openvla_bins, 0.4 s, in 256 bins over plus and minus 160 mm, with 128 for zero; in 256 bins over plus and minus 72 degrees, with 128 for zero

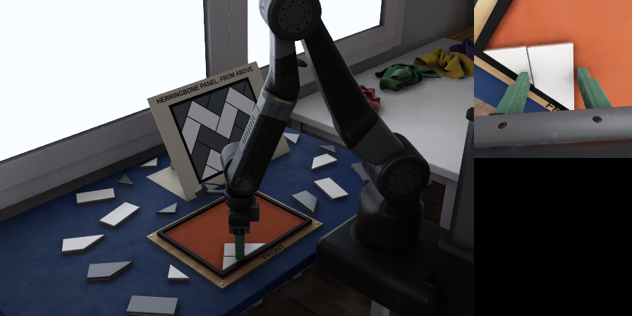R 8 207 1449, 1 88 47, 2 -48 88, 58. Base. Camera 903, -1 -88 -47

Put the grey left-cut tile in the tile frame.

128 127 128 128 128 128 151 128 128 128
